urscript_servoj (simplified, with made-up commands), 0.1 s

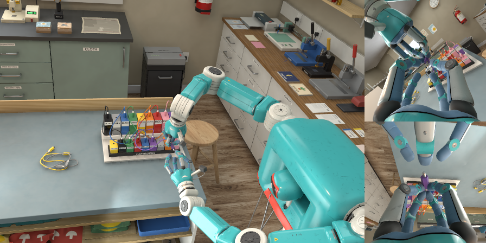R joints 79 71 -64 109 88 -106 95, 437 -349 239, 2 -28 -96, 76 -62 20, 5, tips 0 -11 122, 14 0 123, 0 7 119, -5 0 119. L joints 70 -2 -82 56 -131 -32 -68, 432 -281 218, 8 -96 25, -100 -8 0, 31, tips 0 22 124, 22 0 123, 0 -22 123, -22 0 123. Torso joints 509. Base. Camera 774 746 1123, -26 -78 -56, -96 24 12
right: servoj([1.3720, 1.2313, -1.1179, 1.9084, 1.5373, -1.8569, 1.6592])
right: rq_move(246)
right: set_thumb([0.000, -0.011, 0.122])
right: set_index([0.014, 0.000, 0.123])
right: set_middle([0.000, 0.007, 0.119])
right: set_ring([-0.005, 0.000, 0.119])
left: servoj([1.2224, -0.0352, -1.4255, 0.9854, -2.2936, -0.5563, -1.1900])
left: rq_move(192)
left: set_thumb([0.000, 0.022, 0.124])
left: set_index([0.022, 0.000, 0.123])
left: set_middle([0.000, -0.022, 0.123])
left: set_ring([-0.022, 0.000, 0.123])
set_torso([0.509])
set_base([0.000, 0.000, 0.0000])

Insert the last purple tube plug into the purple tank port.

right: servoj([1.4927, 1.1363, -1.2692, 1.9353, 1.5156, -1.9076, 1.8801])
right: rq_move(255)
right: set_thumb([0.000, -0.002, 0.117])
right: set_index([-0.003, 0.000, 0.114])
right: set_middle([0.000, -0.001, 0.115])
right: set_ring([0.002, 0.000, 0.114])
left: servoj([1.2186, -0.0391, -1.4254, 0.9818, -2.2966, -0.5639, -1.1958])
left: set_thumb([0.000, 0.022, 0.123])
left: set_index([0.021, 0.000, 0.123])
set_base([0.000, 0.000, -0.0005])
